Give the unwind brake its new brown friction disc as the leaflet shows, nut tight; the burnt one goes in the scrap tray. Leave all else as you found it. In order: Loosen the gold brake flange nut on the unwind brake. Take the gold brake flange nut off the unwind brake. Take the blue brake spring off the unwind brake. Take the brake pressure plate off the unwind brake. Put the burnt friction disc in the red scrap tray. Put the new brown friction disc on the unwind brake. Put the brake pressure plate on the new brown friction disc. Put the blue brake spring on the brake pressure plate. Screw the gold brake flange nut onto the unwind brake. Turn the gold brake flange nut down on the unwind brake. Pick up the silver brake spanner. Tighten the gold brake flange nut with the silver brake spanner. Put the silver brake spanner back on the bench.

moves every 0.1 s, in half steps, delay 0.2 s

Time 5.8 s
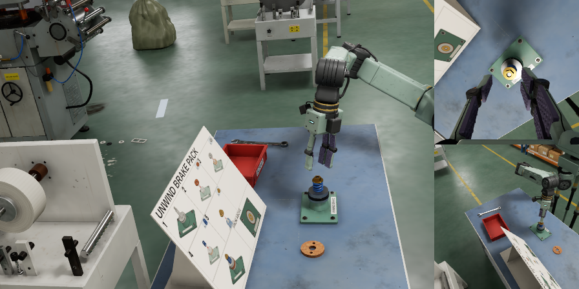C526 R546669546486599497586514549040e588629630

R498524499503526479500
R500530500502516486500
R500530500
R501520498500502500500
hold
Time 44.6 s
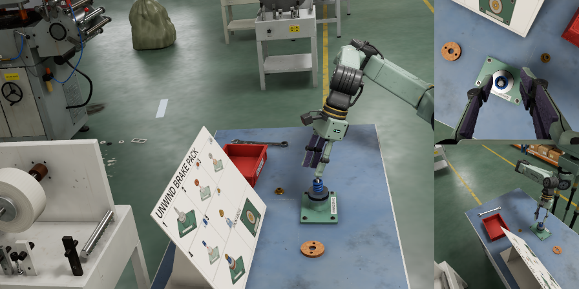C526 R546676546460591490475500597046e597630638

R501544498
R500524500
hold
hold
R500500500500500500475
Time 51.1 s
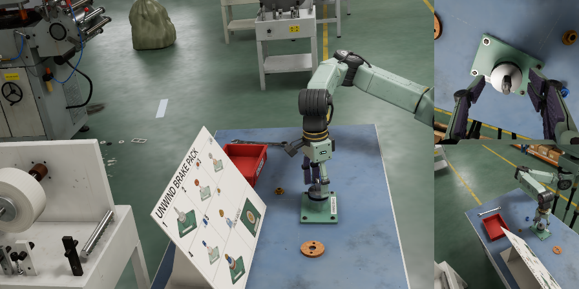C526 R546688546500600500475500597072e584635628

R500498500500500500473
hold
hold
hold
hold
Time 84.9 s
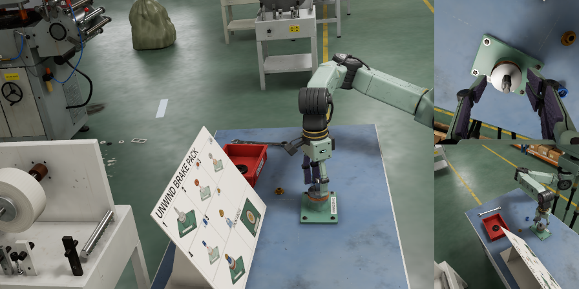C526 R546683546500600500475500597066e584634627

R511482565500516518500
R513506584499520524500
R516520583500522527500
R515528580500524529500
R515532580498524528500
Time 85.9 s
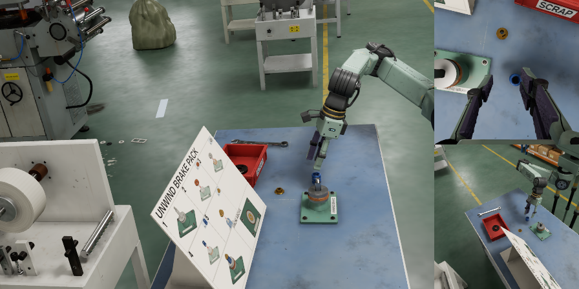C526 R551685579463593503506499600046e619642655

hold
R500500500
hold
R499502502
R499514502
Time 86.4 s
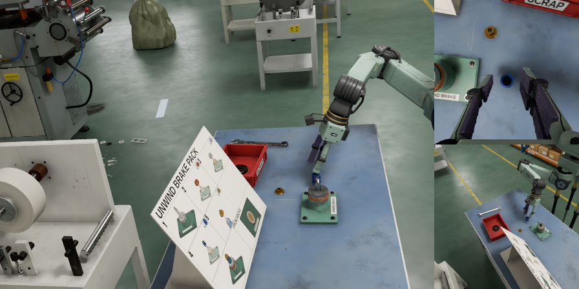C526 R551689581460592503508500600046e621643656

R499526502
R500536500e497526505
R502538501e498524504
R500534500
R500522500
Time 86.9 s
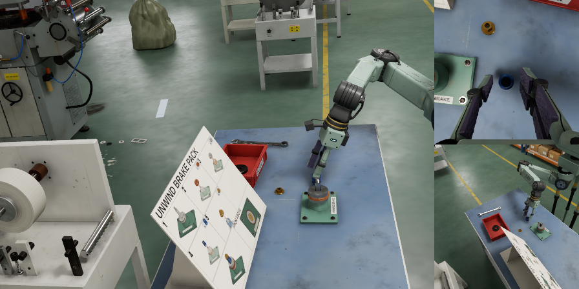C526 R551696581460592503508500600046e621647657

R501512498
hold
hold
R500498500500500500475
hold
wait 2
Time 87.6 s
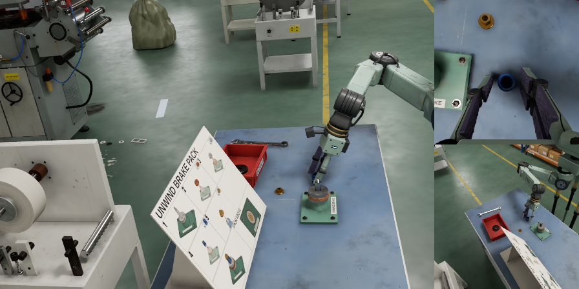C526 R551699581460592504508500600046e621648657

hold
hold
hold
hold
hold
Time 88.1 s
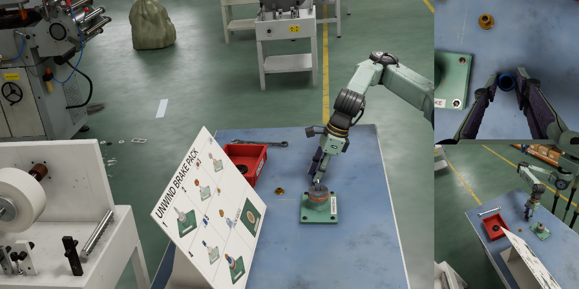C526 R551699581460592504508500600027e621648657

hold
R500502500500500500491
hold
hold
hold
hold
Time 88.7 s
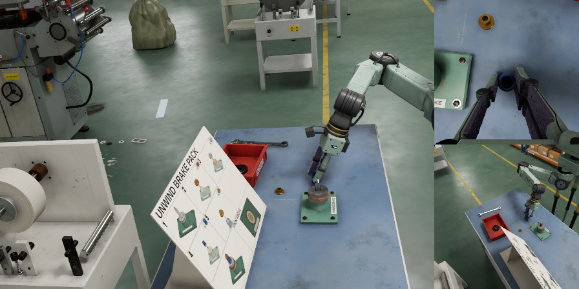C526 R551699581460592503508500600027e621649657

R500480500
R499458497
R496440480500494500500
R493430459500486500500
R491428436500480500500
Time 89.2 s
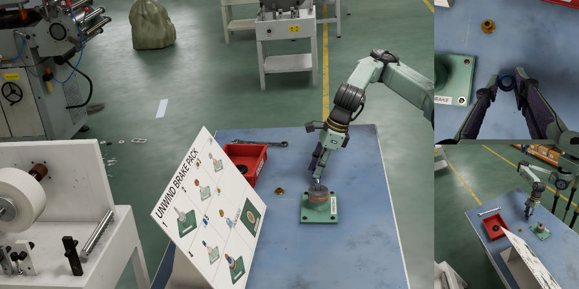C526 R551692580460592503507500600027e620645656

R489434421500476500500
R487440412500474500500
R485446411500474500500
R485454411500476500500
R488466419499480502500
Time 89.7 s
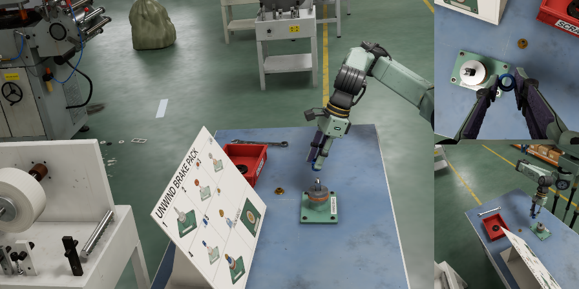C526 R548675560461592495486499599027e605634646

R493490441497486501500
R495510464497492501500e473508483
R496514485
hold
hold
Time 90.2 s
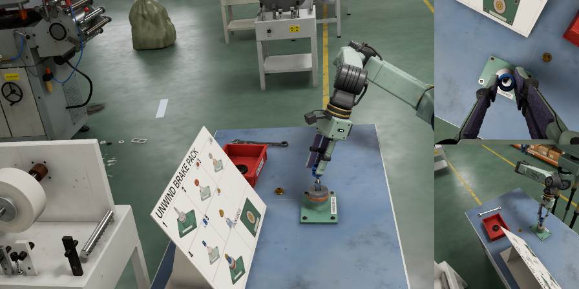C526 R546672546461592490475500597027e595632638

hold
hold
R500504500
R500510500
R500512500
R500512500
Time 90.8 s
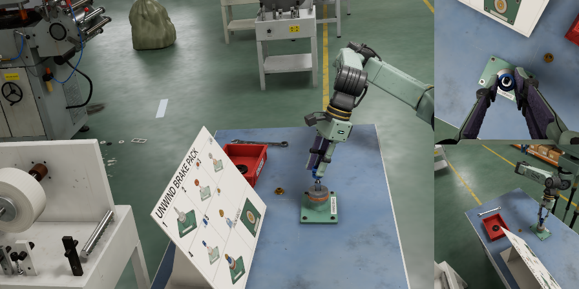C526 R546673546461592490475500597027e595632638

R500510500
R500510500
R500512500
R500512500
R500512500
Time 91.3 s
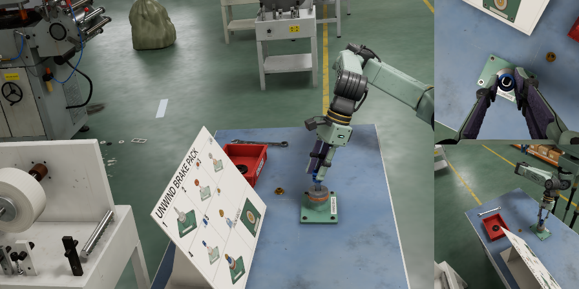C526 R546676546461592490475500597027e595634638

R500510500
R500510500
R500510500
R500512500
R500512500
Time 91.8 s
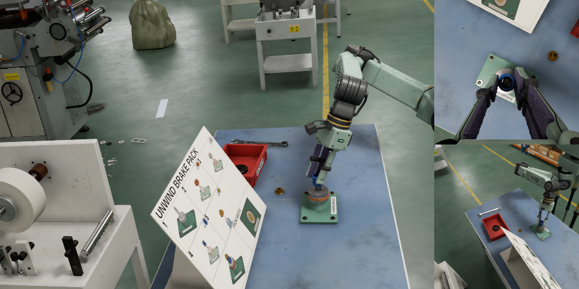C526 R546679546461592490475500597027e595635638

R500512500
R500510500
R500510500
R500510500
hold
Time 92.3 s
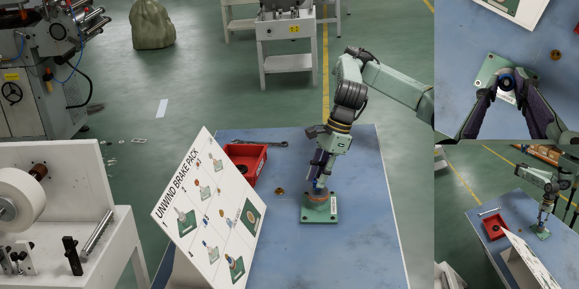C526 R546682546461592490475500597026e594636639

R500502500
hold
hold
R500500500500500500514
hold
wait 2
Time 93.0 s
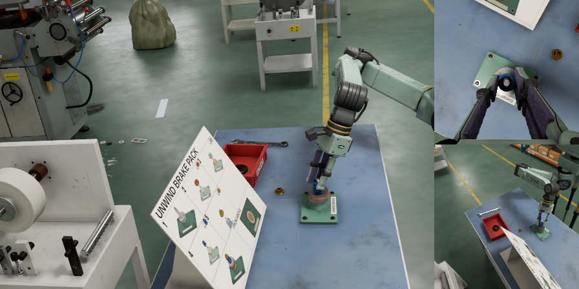C526 R546683546461592490475500597029e594636639

hold
hold
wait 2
R500480500
R498462504
R487456518502504496500
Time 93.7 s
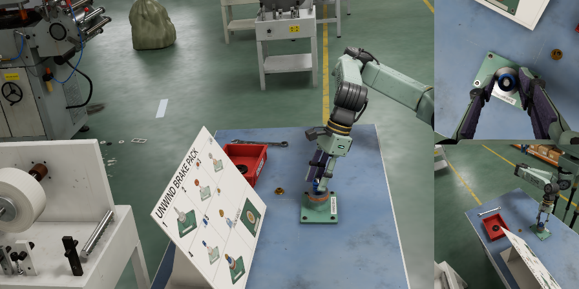C526 R546683546461592490475500597041e594636639

R469466536501508494492
R453492555499512488500
R444518571501516485500
R441536576502520483500
R442542574502522486500e497526507
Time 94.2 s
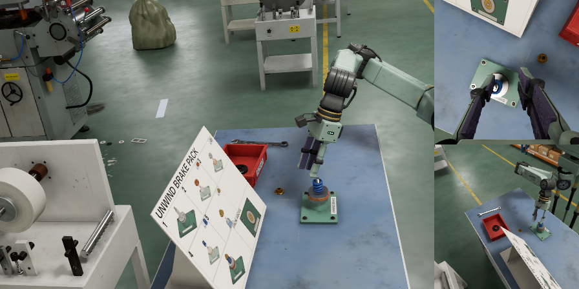C526 R539676555466594493482501598034e597635640

R447546568502520486500
R453548557503516488500
R468544538503512493500
R483536521502508496500
R493522510501504498500
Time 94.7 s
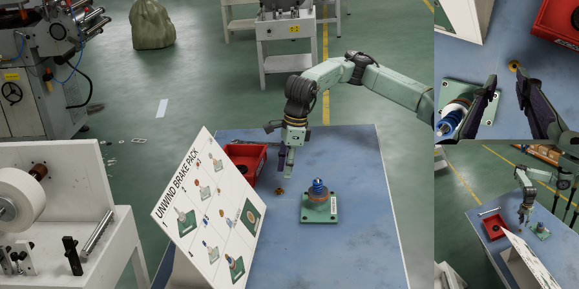C526 R525687572479598499498501600033e595641641

hold
hold
hold
R493510501501500489500
R487522500499500479500
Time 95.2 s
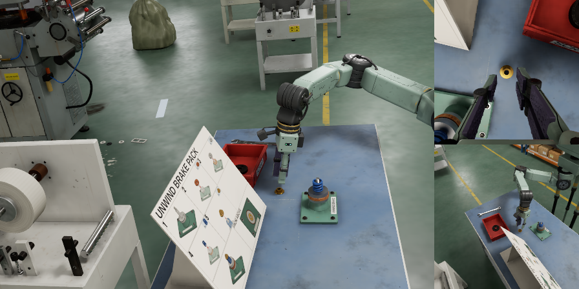C526 R524691574480598500501500600033e595642641

R485532499500500473500
R491534500500500473500
R496530500500500482500
R500524500
R500514500
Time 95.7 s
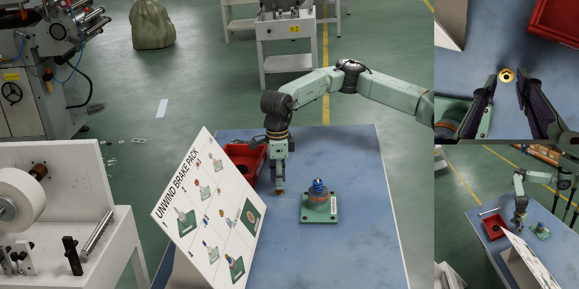C526 R521698574499600500501500600033e587646635

hold
R500500500
R500500500500500500479
hold
hold
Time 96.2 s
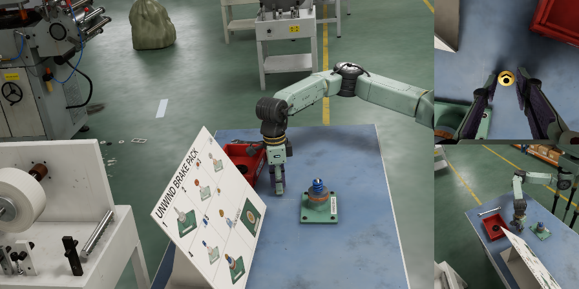C526 R521700574500600500501500600031e587647635

hold
hold
hold
R500500500500500500493
hold
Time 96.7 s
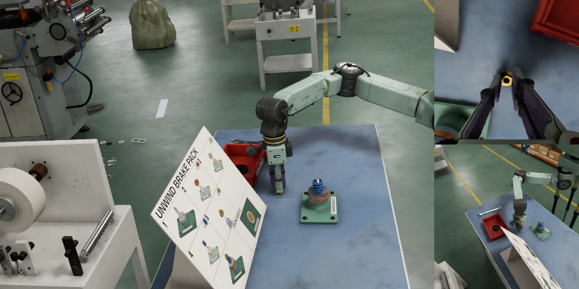C526 R521700574500600500501500600017e587647635

hold
hold
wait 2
R500478500500498500500
R501456498500490500500
R503442495500456500500
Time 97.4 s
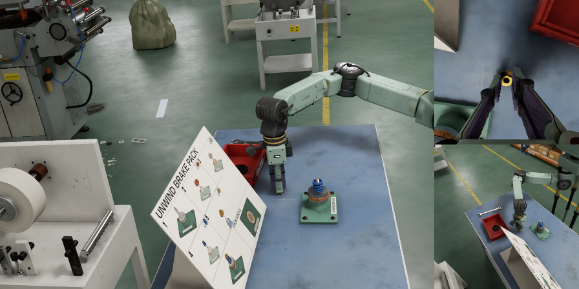C526 R521700574500600500501500600017e587646635

R506442492502420501500
R511450487501400503500
R515456483501394503500e501480494
R518464482502392501500e504476495
R519468478502394501500e501484494
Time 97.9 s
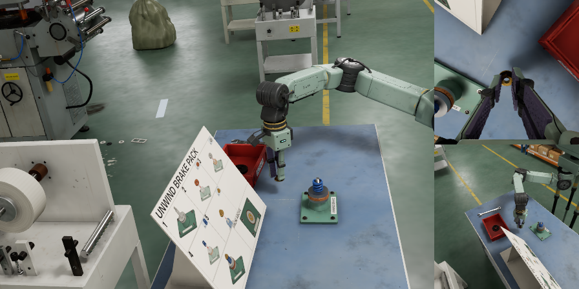C526 R523685571498600500438499579017e587641634

R520472476500394500500
R520476476503394499500e501484494
R520480476503396499500e501480494
R521482475502394501500e496494494
R521484475502396501500e498492495
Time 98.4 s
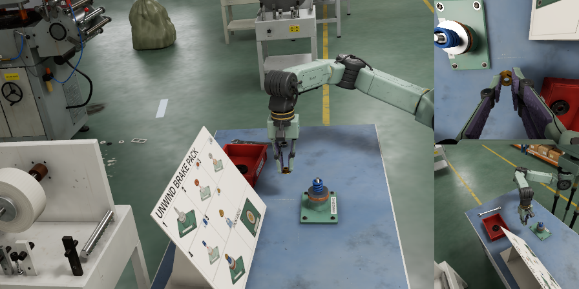C526 R528679566498600500400498504017e587637632

R521486475503396499500e501484494
R525484472503394499500
R525486472501396498500e489504490
R525488472501394498500e495490491
R524488474503396499500e493492488
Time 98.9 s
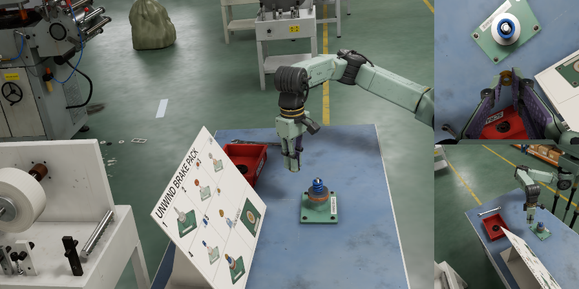C526 R534674559498600500439498421017e586636630

R525486470501392498500e487500485
R526490468501396498500e494490486
R531492464501396498500e488494483
R533496463501398498500e481512484
R525510472501416498500
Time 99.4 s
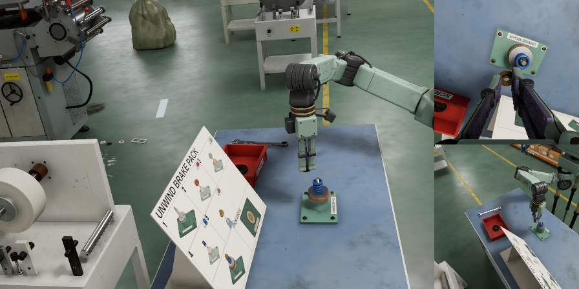C526 R541671552499600500529500404017e584634627

R516522481501438498500
R509518491500466500500
hold
R500500500
hold
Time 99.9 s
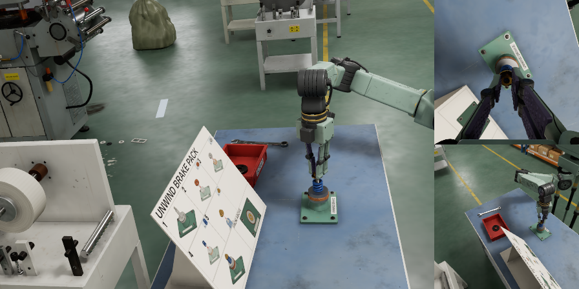C526 R546674546500600500576500435017e581639625

hold
R500502500
R500506500
R500510500
R500508500
R500504500
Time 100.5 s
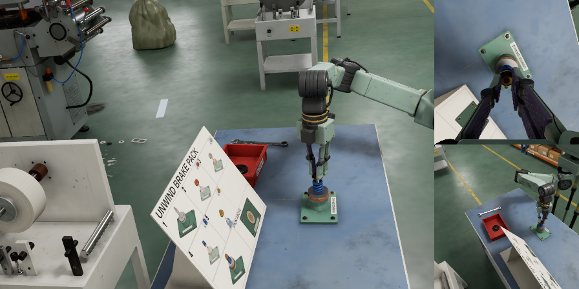C526 R546675546500600500575500434017e581639625

R500502500
hold
hold
R500502500500518500500
R500502500500542500500
R500502500500568500500
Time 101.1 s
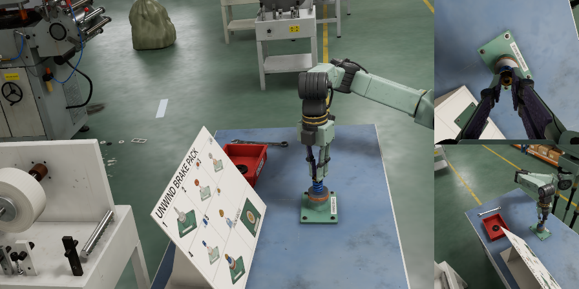C526 R546675546500600500570500428017e581639626

R500502500500586500500
R500502500500600500500
R500502500500608500500
R500502500500612500500e524452501
R500502500500612500500e514470498
